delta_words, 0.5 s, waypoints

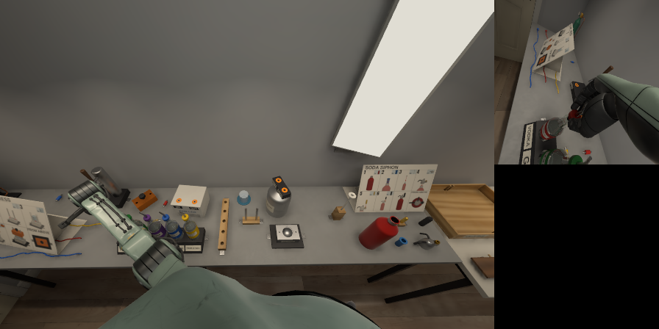R -623 702 372, 0 100 0, -84 0 54, 19, tips 19 37 148, 27 76 150, 5 76 150, -16 69 146. Base. Head 51 46. Camera 982, 0 72 69, 100 0 0

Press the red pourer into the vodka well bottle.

R left 1 down 15 near 1 close 15t503517495i499487496m500494498 B500500500 E501500
